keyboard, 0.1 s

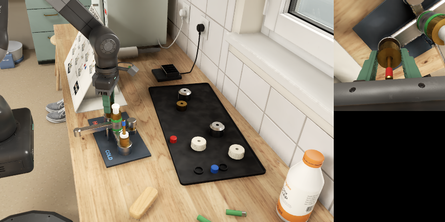R -168 591 890, 0 100 0, -13 0 -99, 37. Base. Camera 670, 2 56 83, 100 -4 0

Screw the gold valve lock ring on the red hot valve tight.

> e2 x10
